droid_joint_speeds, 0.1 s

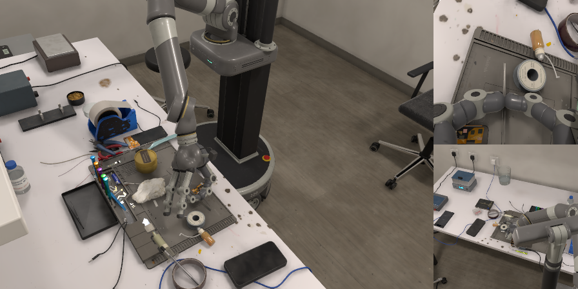R joints -16 57 40 94 -45 13 54, 519 568 35, 13 58 -81, 95 16 26, 0, tips 0 -13 158, 30 103 173, 0 7 159, -30 103 173. Torso joints 682. Camera 913 1159 905, -45 -59 -67, -82 57 5

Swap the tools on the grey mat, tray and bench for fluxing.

[-0.04, 0.07, -0.07, -0.02, 0.00, -0.08, 0.02, 1.00, 0.000, 0.000, 0.000, 0.000, 0.000, 0.000, 0.000, 0.000, 0.000, 0.000, 0.000, 0.000, 0.000]
